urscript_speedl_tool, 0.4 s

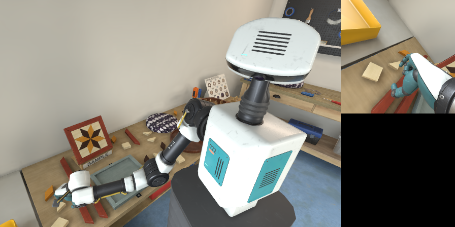R -430 814 539, -1 100 0, -93 -1 37, 38, tips 15 10 114, 15 83 115, 6 44 74, -10 40 66, -21 39 60. Base. Camera 884, 3 48 88, 100 -7 0

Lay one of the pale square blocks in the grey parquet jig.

speedl(in_tool([0.000, 0.000, 0.000, 0.00, 0.00, 0.00]), a=5)
rq_move(153)
set_thumb([0.000, 0.000, 0.000])
set_index([0.000, 0.000, 0.000])
set_middle([0.000, 0.000, 0.000])
set_ring([0.000, 0.000, 0.000])
set_little([0.000, 0.000, 0.000])
set_base([0.008, -0.007, 0.218])
